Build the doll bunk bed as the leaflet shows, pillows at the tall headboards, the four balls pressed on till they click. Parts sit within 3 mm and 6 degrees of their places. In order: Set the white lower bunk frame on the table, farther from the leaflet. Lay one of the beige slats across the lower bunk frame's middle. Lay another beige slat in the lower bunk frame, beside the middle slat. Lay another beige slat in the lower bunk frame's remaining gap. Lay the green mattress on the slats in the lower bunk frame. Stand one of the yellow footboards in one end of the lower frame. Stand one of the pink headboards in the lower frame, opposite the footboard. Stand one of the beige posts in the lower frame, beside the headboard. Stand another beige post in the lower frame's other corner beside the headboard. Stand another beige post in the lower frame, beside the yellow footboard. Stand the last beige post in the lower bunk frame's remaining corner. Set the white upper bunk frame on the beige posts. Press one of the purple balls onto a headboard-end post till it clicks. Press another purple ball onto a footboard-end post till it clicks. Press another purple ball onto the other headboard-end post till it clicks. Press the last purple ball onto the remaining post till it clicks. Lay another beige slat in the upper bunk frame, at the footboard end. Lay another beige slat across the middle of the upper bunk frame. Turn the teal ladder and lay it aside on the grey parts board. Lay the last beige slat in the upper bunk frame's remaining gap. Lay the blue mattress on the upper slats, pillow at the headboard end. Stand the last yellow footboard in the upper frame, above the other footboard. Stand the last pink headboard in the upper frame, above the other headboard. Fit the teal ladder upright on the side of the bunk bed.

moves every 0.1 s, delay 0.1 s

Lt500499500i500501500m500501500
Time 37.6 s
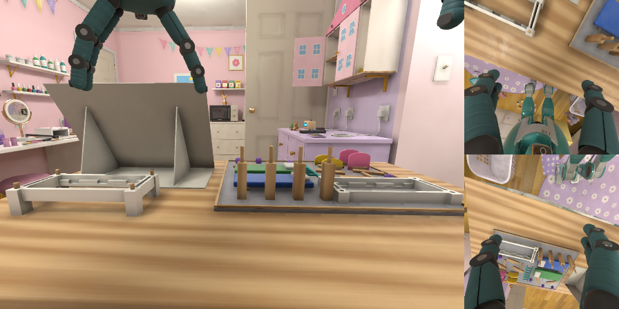C512 R563479300500600500405500469126t500425646i512574647m488574647e628450277 L470488323500600500595500531126t500575645i512426647m488426647e415448276 E482511

L494500504500496500500t500495500i500505500m500505500
L484501510500488500500i500505500m500505500e495493496
L473502518500480500500t500495500i500505500m500505500e493490494
L464502524500473500500t500496500i500504500m500504500
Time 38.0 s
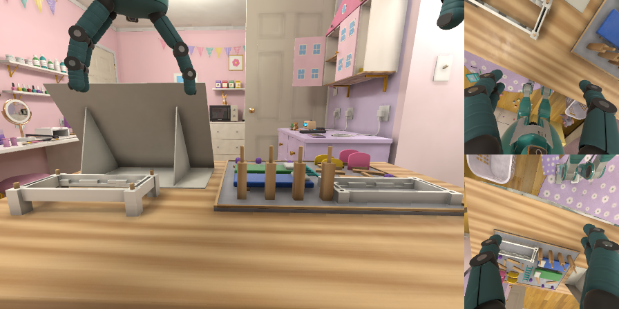C512 R563479300500600500405500469126t500425646i512574647m488574647e627450277 L466488326500600500591500542122t500570646i512431647m488431647e414447275 E482511

L459506527500469500500t500496500i500504500m500504500
L456510529500468500500
L456515530501468500500t500497501i500503501m500503501
L457521529501468501500t500487503i500511502m500511502
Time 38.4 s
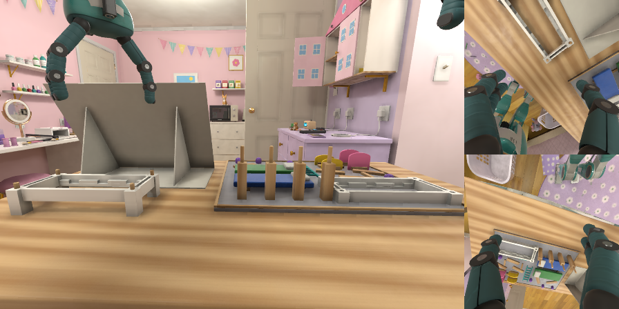C512 R563479300500600500405500469126t500425646i512574647m488574647e628450277 L448491337500600499562500578113t500566646i512436647m488436647e411447274 E482511

L459529527500469501500t500497501i500503501m500503501
L464537524500471500500t500490501i500508501m500508501
L471546519501475500500t500506497i500494498m500494498
L479553514501480501500t500507498
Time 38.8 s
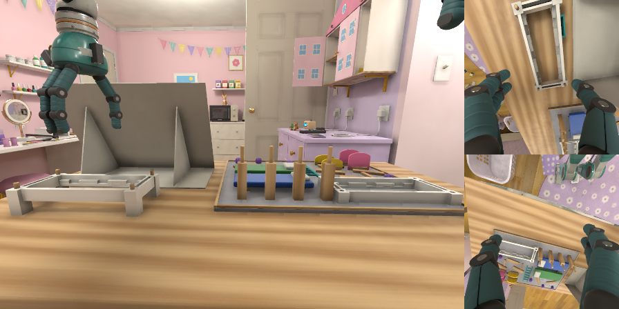C512 R563479300500600500405500469126t500425646i512574647m488574647e628450277 L431505348501600499522500598097t500557648i512443648m488443648e413454276 E482511

L487550509500486501500
L495540504500491500500
L499524501501495500500i500499500m500499500
L500510500
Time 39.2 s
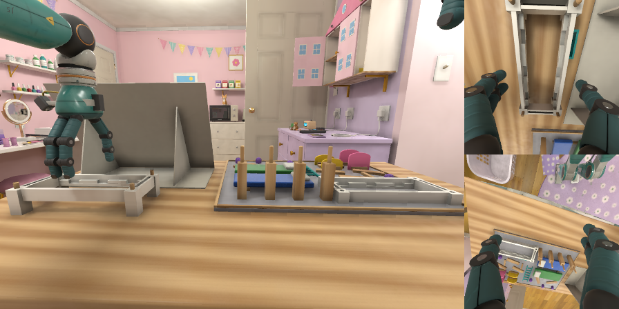C512 R563479300500600500405500469126t500425646i512574647m488574647e628450277 L426523351500600499503501600112t500565646i512436647m488436647e414465278 E482511

hold
hold
L499509500
L499518500501499500500
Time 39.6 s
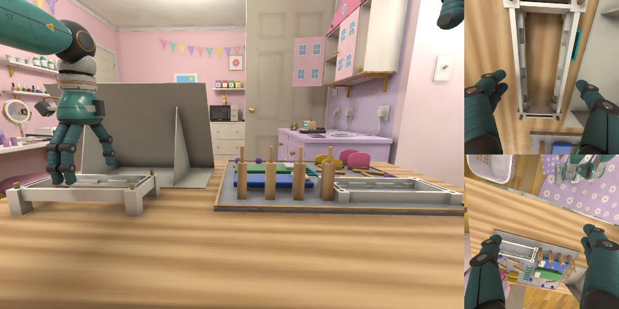C512 R563479300500600500405500469126t500425646i512574647m488574647e627450277 L426526352500600500502500600113t500566646i512436647m488436647e413466278 E482511

L499522500
L499518500
L501511500
hold
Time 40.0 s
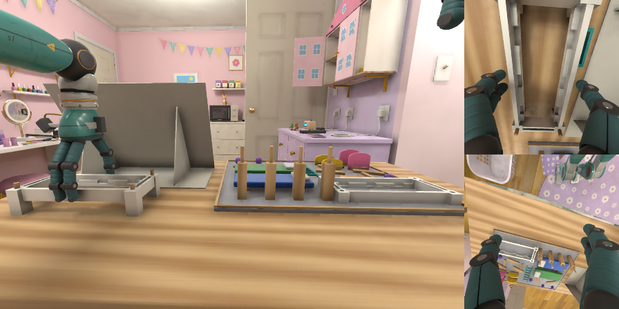C512 R563479300500600500405500469126t500425646i512574647m488574647e628450277 L426534352500600501501499600113t500566646i512436647m488436647e412470278 E482511

L500500500
hold
Lt500495500i500504500m500504500
Lt500494500i500505500m500505500
Li500505500m500505500
Li500505500m500505500
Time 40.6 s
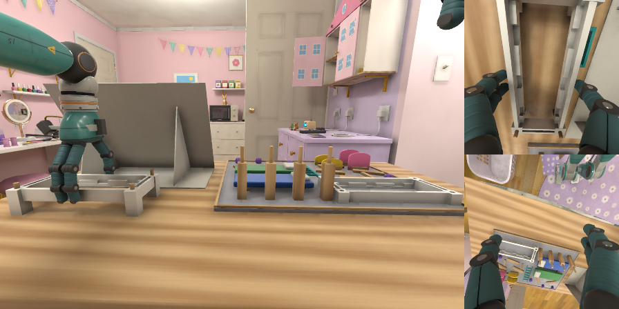C512 R563479300500600500405500469126t500425646i512574647m488574647e628450277 L426534352500600501501499600103t500560646i512440647m488440647e412470278 E482511

Lt500499500i500505500m500505500
Lt500498500i500505500m500505500
Lt500497500i500505500m500505500
Lt500497500i500505500m500505500
Lt500496501
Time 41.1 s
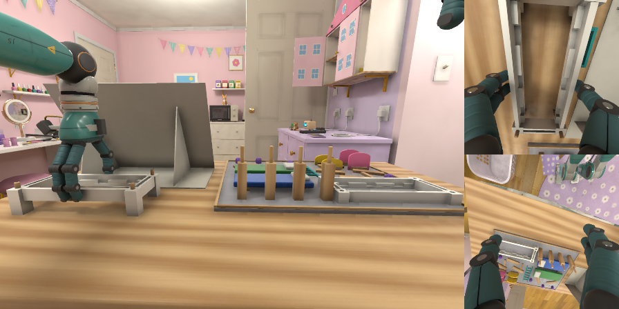C512 R563479300500600500405500469126t500425646i512574647m488574647e628450277 L426534352500600501501499600096t500558646i512446646m488446646e412470278 E482511

Lt500483501i500513501m500513501
Lt500470499i500522500m500522500
Lt500466497i500525499m500525499
Lt500464496i500527498m500528498
L500499500i500528498
L500495500
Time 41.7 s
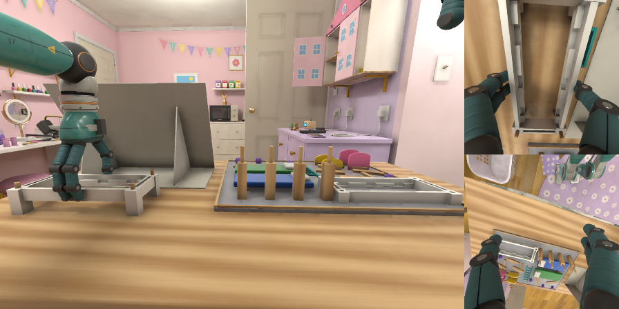C512 R563479300500600500405500469126t500425646i512574647m488574647e628450277 L426534352500600501501499600092t500556646i512447647m488447647e412470278 E482511

L500490500
L500487500
L500487500
L500492500
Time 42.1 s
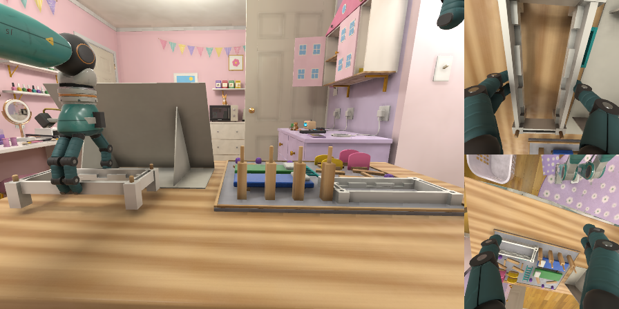C512 R563479300500600500405500469126t500425646i512574647m488574647e628450277 L426530352500600501501499600092t500556646i512447647m488447647e412469278 E482511

hold
hold
L503497489500503500500
L507495477500507500500
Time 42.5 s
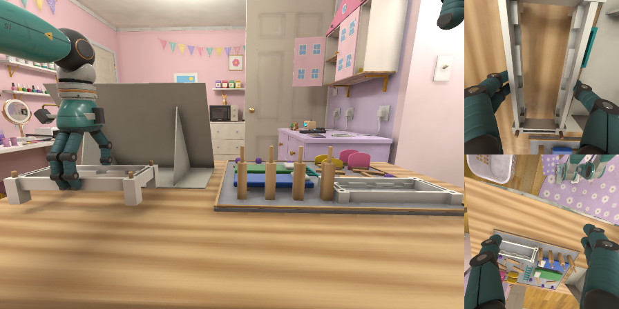C512 R563479300500600500405500469126t500425646i512574647m488574647e628450277 L426529351500600501502499600092t500556646i512447647m488447647e412468278 E482511

L509494469500517500500
L513494468499527500500
L514496474499532500500
L513498480499533500500
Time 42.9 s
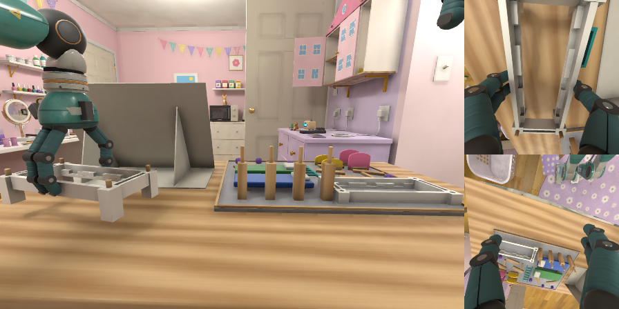C512 R563479300500600500405500469126t500425646i512574647m488574647e628451277 L431527339500600501531499595092t500556646i512447647m488447647e401465271 E482511

L512499484499534500500
L511499487500534499500
L511499489500533499500
L512499490500533500500e499497499
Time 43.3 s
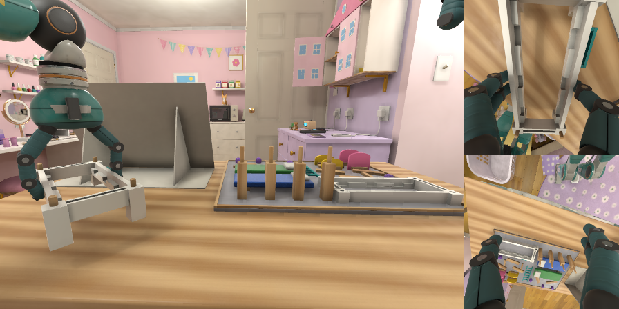C512 R563479300500600500405500469126t500425646i512574647m488574647e628450277 L436526332500600501573499568092t500556646i512447647m488447647e397464268 E482511

L512500491500533500500e501496501
L512500492500533500500
L512500492500533500500
L513500492500533500500
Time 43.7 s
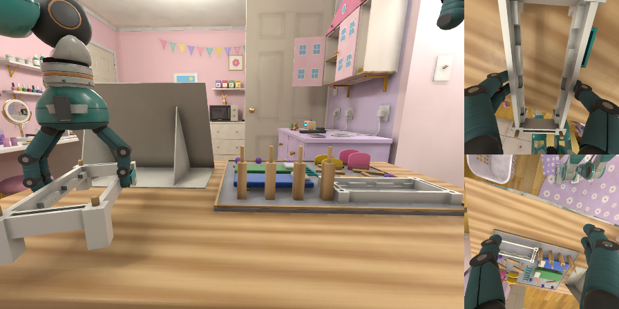C512 R563479300500600500405500469126t500425646i512574647m488574647e627450277 L441526328500600501597500525092t500556646i512447647m488447647e397464268 E482511

L513501492500533500500
L514501493500533500500
L515501494500533500500
L516501494500533500500
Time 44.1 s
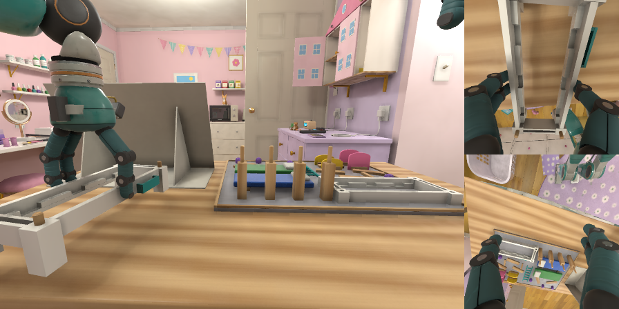C512 R563479300500600500405500469126t500425646i512574647m488574647e628450277 L447527325500600501597500475092t500556646i512447647m488447647e397464269 E482511

L516501494500533500500
L516502494500533500500
L516502495500533500500
L517502496500533500500
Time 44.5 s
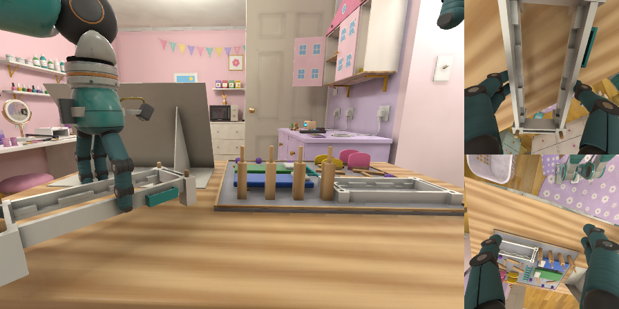C512 R563479300500600500405500469126t500425646i512574647m488574647e628450277 L454528323500600500573500432092t500556646i512447647m488447647e400465270 E482511

L518502496500533500500
L519502496500533500500
L518502497500532500500
L519503497500531499500e512499507
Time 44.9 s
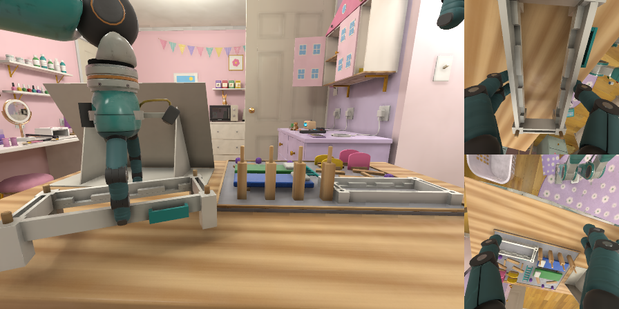C512 R563479300500600500405500469126t500425646i512574647m488574647e627450277 L462529321500600500531500405092t500556646i512447647m488447647e404467273 E482511

L519503498500525499500
L518503498501518500500
L512502498501510500500
L504500499500503500500
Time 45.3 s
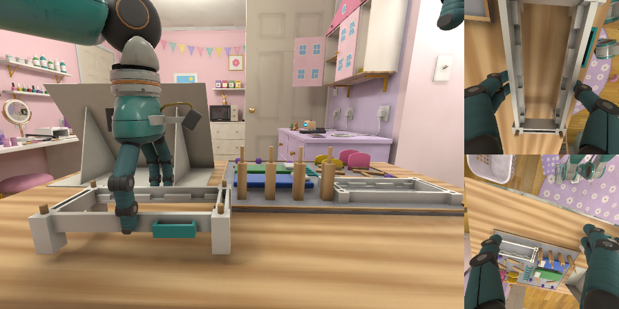C512 R563480300500600500405500469126t500425646i512574647m488574647e628450277 L469530320500600500498500400092t500556646i512447647m488447647e408467276 E482511

hold
hold
L500507501
L500513501499499500500
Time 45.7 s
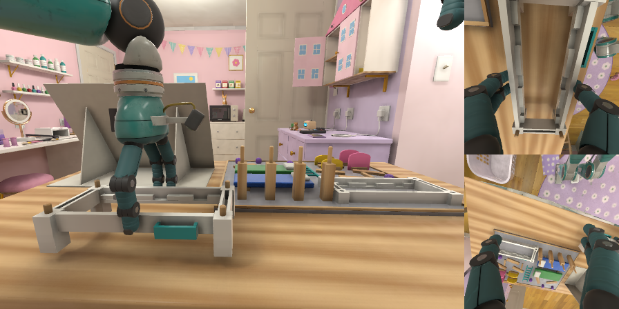C512 R563480300500600500405500469126t500425646i512574647m488574647e628450277 L470530320501600500497500400092t500556646i512447647m488447647e409467276 E482511

L500512500
L500506500
hold
L500501500
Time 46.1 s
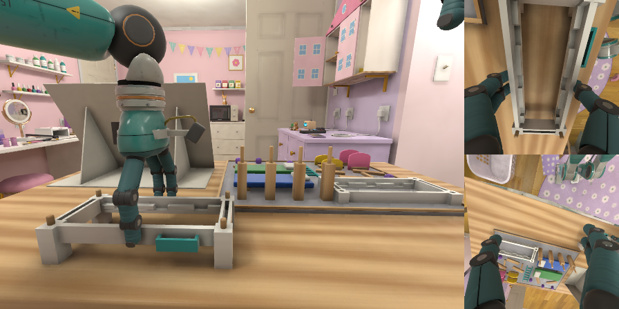C512 R563480300500600500405500469126t500425646i512574647m488574647e628450277 L470535320500600499498499400092t500556646i512447647m488447647e410470276 E482511

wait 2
Lt500482500i500514500m500514500
Lt500501500i500500501m500500501
Lt500501500i500499500m500499500
Lt500502500i500498500m500498500
Lt500503500i500497500m500497500
Lt500507500i500492500m500492500
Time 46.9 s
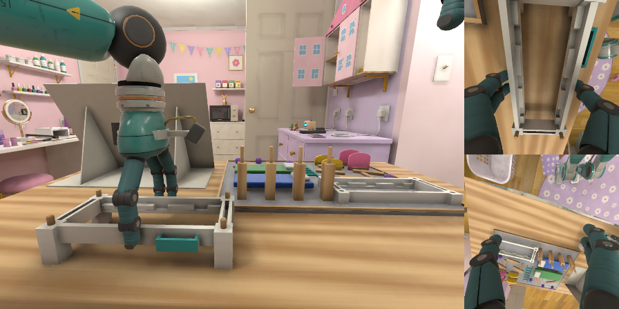C512 R563480300500600500405500469126t500425646i512574647m488574647e628450277 L470535320500600499498499400097t500559645i512445647m488445647e410470276 E482511

Lt500508500i500491500m500491500
Lt500504500i500494500m500494500
hold
L500499500
L500490500
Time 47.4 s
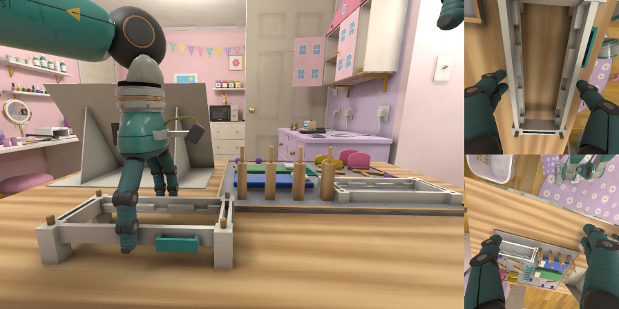C512 R563480300500600500405500469126t500425646i512574647m488574647e628450277 L470535320500600499498499400113t500566645i512436647m488436647e410470276 E482511

L500478500
L498462499500499500500
L496450497500497500500
L490445491500494500500
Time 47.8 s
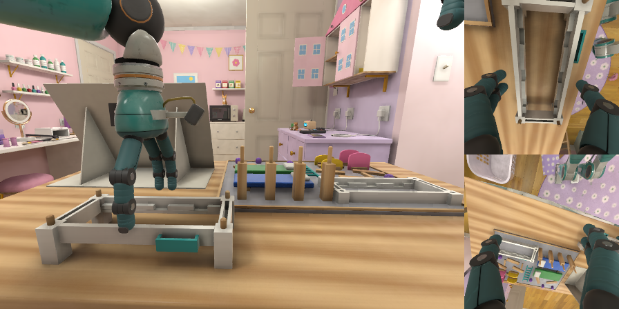C512 R563480300500600500405500469126t500425646i512574647m488574647e628450277 L469526320501600499498499400113t500566645i512436647m488436647e409465276 E482511

L484447484499492501500
L476453477499490501500
L470460471500488500500
L464469466500486500500
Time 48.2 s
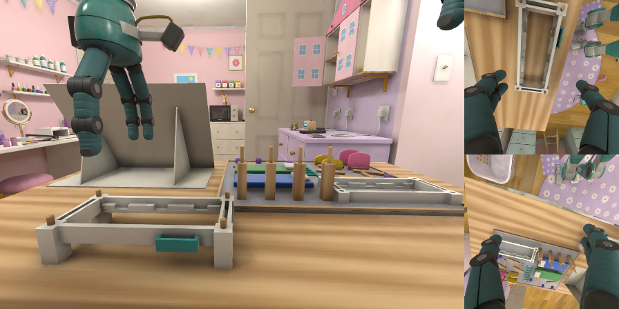C512 R563480300500600500405500469126t500425646i512574647m488574647e628451277 L464505315500600500508500400113t500566645i512436647m488436647e403453270 E482511

L461475464499486500500e464483463
L460481461499485500500
L459487460499484500500
L458491460499484500500
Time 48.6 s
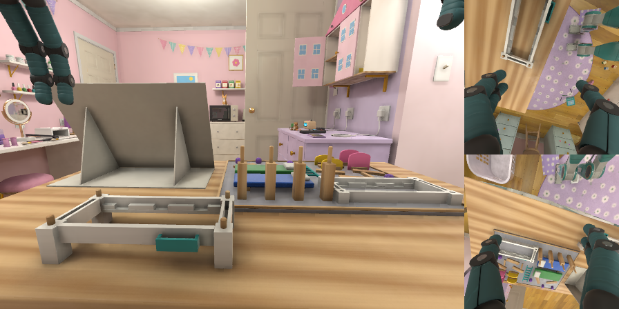C512 R563480300500600500405500469126t500425646i512574647m488574647e628451277 L447492298501600500530500405113t500566645i512436647m488436647e387446255 E482511

L457494460499485500500
L458496459499485500500e475495442
L458498459499484501500
L458499460499484501500
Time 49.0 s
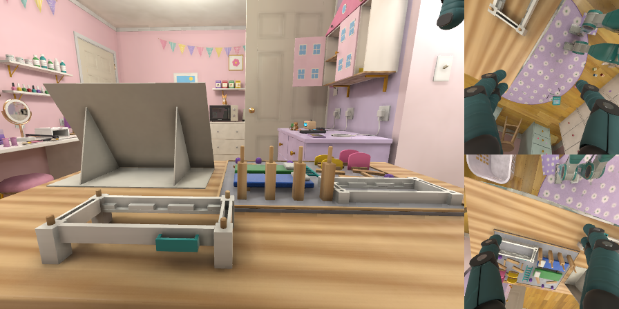C512 R563480300500600500405500469126t500425646i512574647m488574647e628451277 L429489280501600500552500414113t500566645i512436647m488436647e374445231 E482511

L458500460499485500500
L458500459500485500500
L457500459500484501500
L459500460499484501500
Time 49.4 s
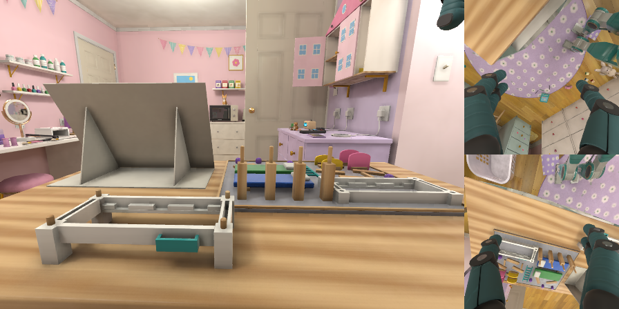C512 R563480300500600500405500469126t500425646i512574647m488574647e628451277 L410489262501600501570500429113t500566645i512436647m488436647e370444201 E482511

L461501462499485500500e514501441
L470505471499489500500
L481509482500493500500
L491508492
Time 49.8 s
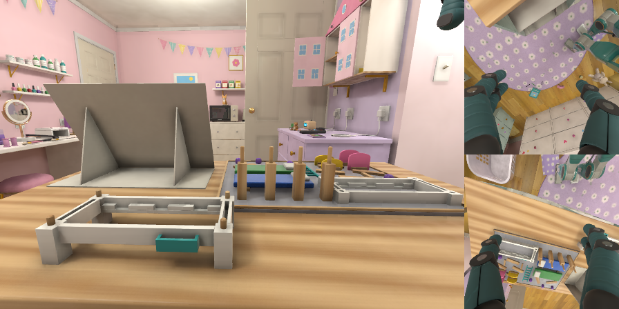C512 R563480300500600500405500469126t500425646i512574647m488574647e628451277 L395489247501600500584500445113t500566645i512436647m488436647e375445176 E482511

L497503498500499501500
hold
hold
R500498500 L500498500
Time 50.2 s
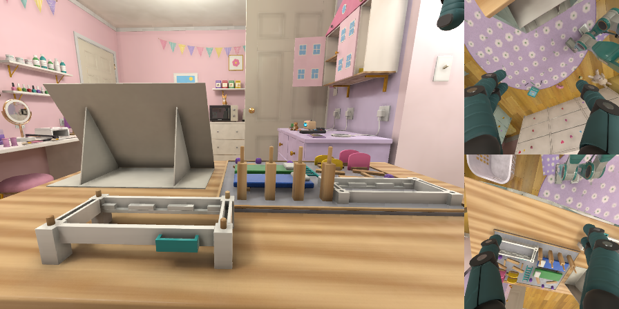C512 R563480300500600500405500469126t500425646i512574647m488574647e628451277 L392492244500600500585500448113t500566645i512436647m488436647e376445172 E482511

R500491499501500500500e501491497 L500491500e504484497
R500482498e502476490 L500482499501500500500e508468494
R501474498501500501500e502461482 L501475498e508462493
R500472498501500501500e502452476 L501472499501500501500e505465495
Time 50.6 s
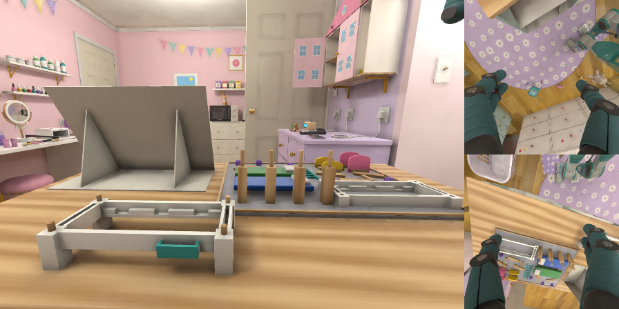C512 R563479299500600501405500469126t500425646i512574647m488574647e628449275 L392490244500600501585501448113t500566645i512436647m488436647e378442170 E482511

R500475498e500446470 L500475500501500501500e502470497
R500477499e496440464 L500478500501500500500e500474498
R500480500e492439465 L500481500e498478499
R499484501e487441469 L500485500e495484502
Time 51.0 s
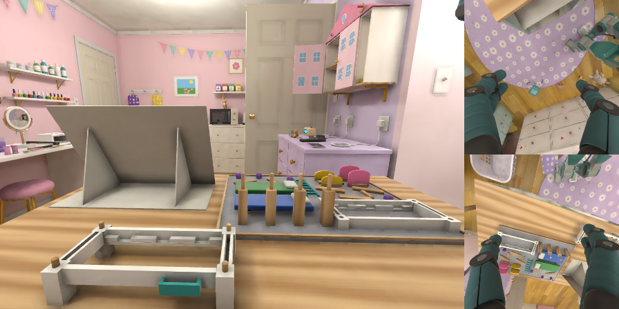C512 R564479297499600502405500469126t500425646i512574647m488574647e628437261 L393491242499600503585502448113t500566645i512436647m488436647e380440168 E482511

R498491503499500500500e483446476 L499492501498500499500e492492506
R498500504498500500500e487470491 L499500503497500499500
Re495493501
R501504502499501500500
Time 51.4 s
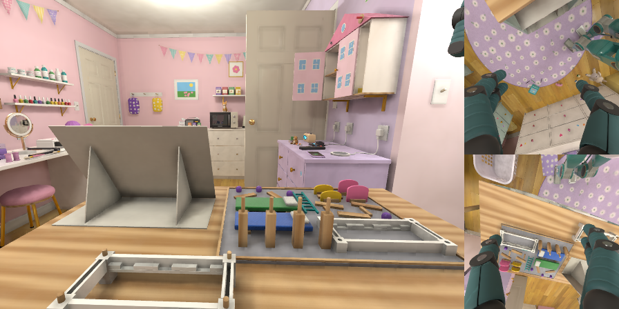C512 R564487297500600501405500468126t500425646i512574647m488574647e622427250 L393499242500600501585500448113t500566645i512436647m488436647e377448169 E482511

hold
hold
hold
R499499501501500500500 L499500500
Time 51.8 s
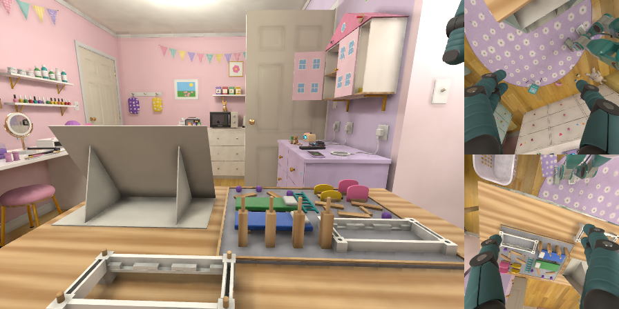C512 R564487298500600500405500469126t500425646i512574647m488574647e622428251 L393499242500600500585500448113t500566645i512436647m488436647e377448170 E482511

R499500504502500500500
R500501507504501501500
R500502511506501502500
R499503515508501503500e503503499
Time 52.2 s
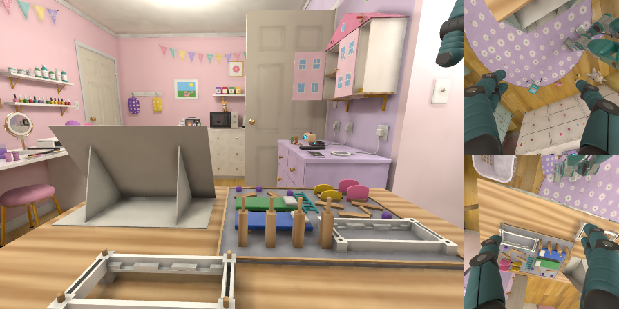C512 R564487299500600503405501470126t500425646i512574647m488574647e622428251 L393499242500600500585500448113t500566645i512436647m488436647e377448170 E482511

R499503519509501503500e502501498
R498503522511501503500e503502498
R498502526514501504500e504504498
R497501529516501505500e505505497
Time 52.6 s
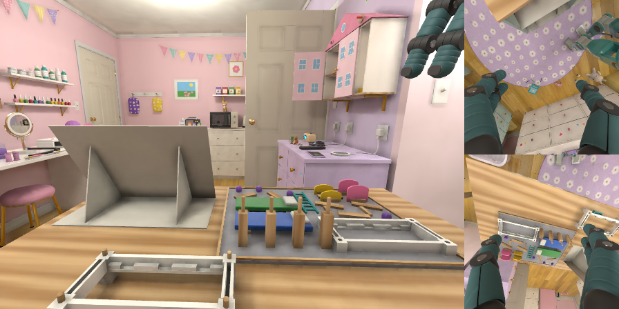C512 R563488306496599514404500471126t500425646i512574647m488574647e623429250 L393499242500600500585500448113t500566645i512436647m488436647e377448170 E482511

R497499530517500506500e506506498
R495497532518498506500e506506498
R493494532519497507500e506505497
R491493531520496507500e506507499
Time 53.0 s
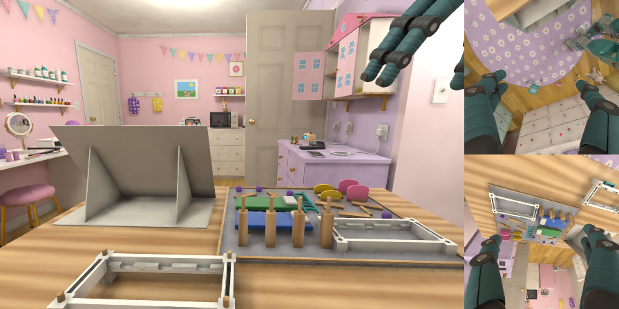C512 R561488321487591539404499470126t500425646i512574647m488574647e625430249 L393498242500600500585500448113t500566645i512436647m488436647e377447169 E482511

R488488530521494508500e508508498
R486488527521491508500e507508498
R482486522522489509500e507509498
R477483516522487510500e507509499
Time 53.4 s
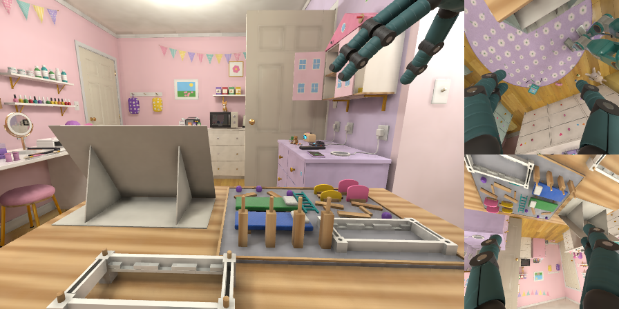C512 R556484335473573562408499461126t500425646i512574647m488574647e628433249 L393499242500600500585500448113t500566645i512436647m488436647e377448170 E482511

R473481509521484510500e506508499
R470482501520481509500e506509500
R467485492519478509500e505509501
R465485481518475509500
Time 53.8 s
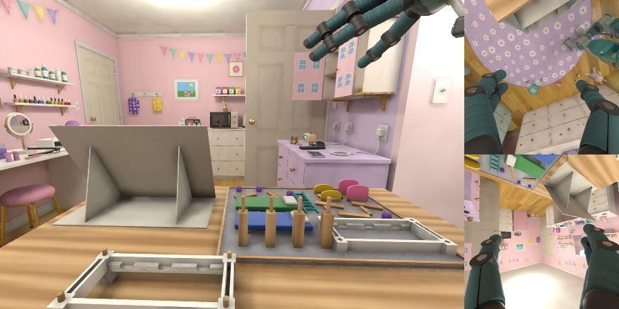C512 R544476339448547571420501440126t500425646i512574647m488574647e630437249 L393499242500600500585500448113t500566645i512436647m488436647e377448170 E482511

R465488471516473508500
R469489466515472507500
R479486470513475506500e504507500
R491484479511480504500e504507499
